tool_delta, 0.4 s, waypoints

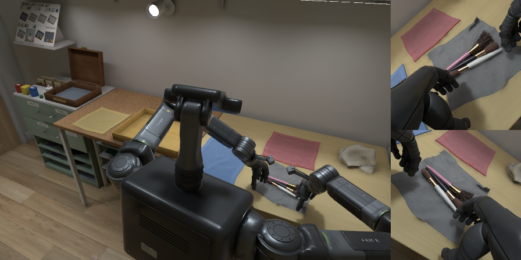R 397 800 732, -20 98 -7, 38 14 92, 60, tips 15 9 124, 21 84 126, 4 84 125, -13 85 122, -28 87 109. L 262 799 832, 2 98 -21, -68 -14 -72, 60, tips 15 -9 124, 21 -84 125, 4 -85 125, -12 -85 121, -27 -83 111. Base. Camera 1602, 0 54 84, 100 1 0

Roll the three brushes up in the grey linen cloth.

R497501517500500500501t500500500i500500500m500500500r500501500l500499500 L501497517500500500499t500500500i500500500m500500500r500499500l499497498 B500500500
